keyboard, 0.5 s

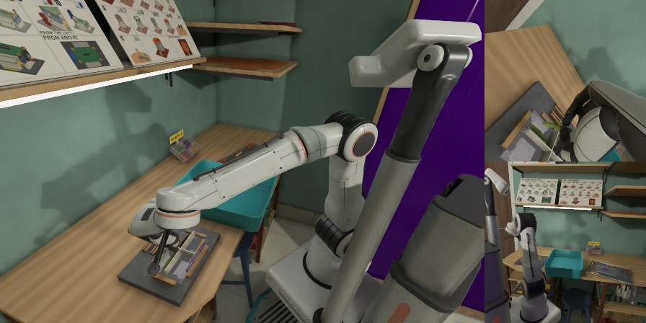R -208 555 472, 15 92 36, -94 2 33, 0, tips 24 54 154, 26 79 157, 9 63 91, -14 60 82, -31 58 74. Base. Camera 652, 2 49 87, 100 -4 0

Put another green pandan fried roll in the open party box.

> d1 f1 w2 middle 0 0 1 little 0 -1 1
